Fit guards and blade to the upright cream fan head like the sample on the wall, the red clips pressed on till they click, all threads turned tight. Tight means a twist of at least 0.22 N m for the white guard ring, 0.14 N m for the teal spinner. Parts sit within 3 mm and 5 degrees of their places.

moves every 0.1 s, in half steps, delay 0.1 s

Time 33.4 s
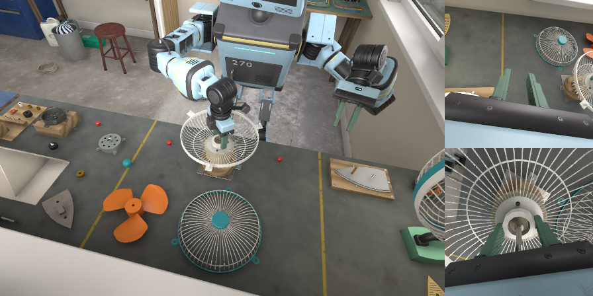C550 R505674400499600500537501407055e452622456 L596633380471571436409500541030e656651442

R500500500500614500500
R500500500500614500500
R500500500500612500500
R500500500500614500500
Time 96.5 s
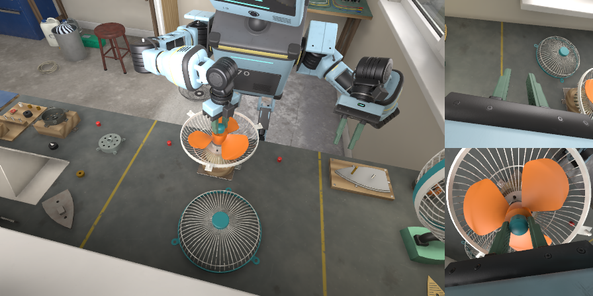C550 R505658400500600501573500568032e442615442 L591633363471571436409500542030e652652424

R498500499500588500500
R500500500500608500500e499484504
R500500500500614500500
R500500500500614500500
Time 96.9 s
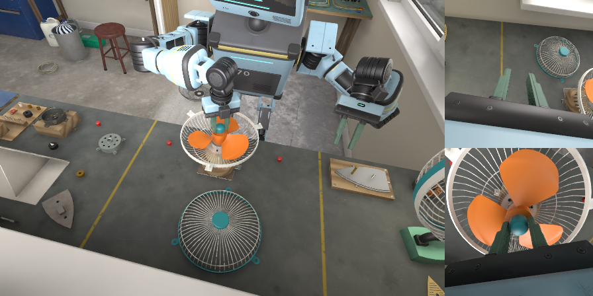C550 R505658400500600501597500522032e442614443 L591633362471571436409500542030e652651424

R500500500500614500500
R502498501500612500500e498482507
R502498501500614500500
R504498501500612498500
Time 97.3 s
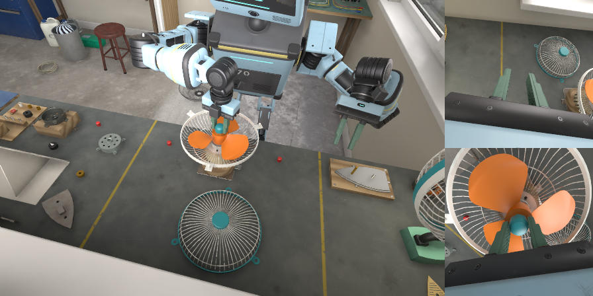C550 R505658400499600500582501443032e442611444 L591633362471571436409500542030e652651424

R504498501500614498500
R504498499500614498500e503478505
R506498499500612498500
R506498499500610498500
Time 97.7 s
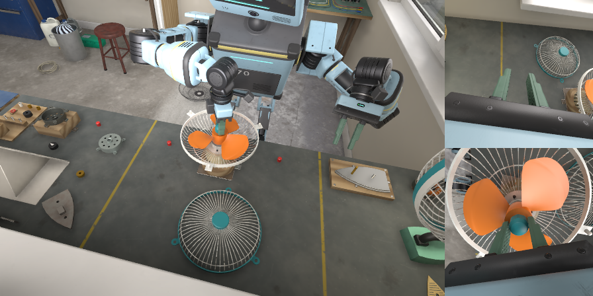C550 R505658400499600500512500401032e442607444 L591633362471571436409500542030e652651424

R506498499500610498500
R505498497500614498500e507478504
R505498497500612498500
R505498497500612498500
